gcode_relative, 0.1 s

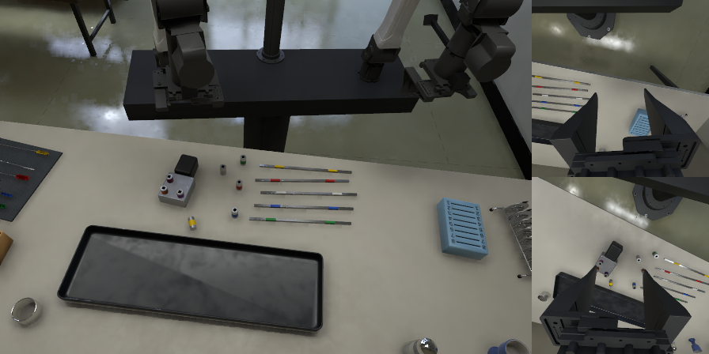R 319 -238 216, 1 -5 -100, -12 99 -5, 75. L 307 300 216, -1 -3 -100, -10 99 -3, 75. Camera 897 -165 747, -56 12 -82, 11 99 7

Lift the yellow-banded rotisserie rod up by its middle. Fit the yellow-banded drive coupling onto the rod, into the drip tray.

T1 G91 G1 X0.0 Y0.0 Z0.0 A0.0 B0.0 C0.0 S66.3
T2 G91 G1 X0.0 Y0.0 Z0.0 A0.0 B0.0 C0.0 S68.5
